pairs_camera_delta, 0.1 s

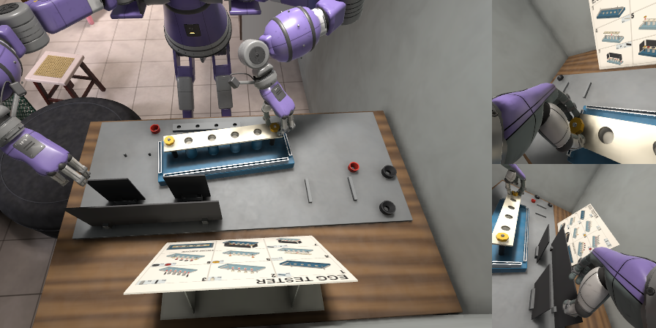R -400 21 630, -1 50 87, 88 42 -23, 38, tips 15 20 124, 24 73 126, 6 74 125, -10 40 66. L 87 -114 821, -2 50 86, -78 -55 30, 33, tips 15 -23 124, 24 -71 125, 6 -71 125, -10 -40 66. Base. Camera 797, 1 -49 -87

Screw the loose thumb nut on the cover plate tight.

R: position x=+0 y=+0 z=+1 grip=+1 thumb thumb_x=-1 thumb_y=+0 thumb_z=+1 index index_x=+0 index_y=+1 index_z=+0 middle middle_x=+0 middle_y=+1 middle_z=+0 ring ring_x=+0 ring_y=+0 ring_z=+0 | L: position x=+0 y=+0 z=+1 rotation rx=+0.8 ry=-11.7 rz=-20.9 grip=-2 thumb thumb_x=+0 thumb_y=-2 thumb_z=+0 index index_x=+0 index_y=+2 index_z=+0 middle middle_x=+0 middle_y=+2 middle_z=+0 ring ring_x=+0 ring_y=+0 ring_z=+0
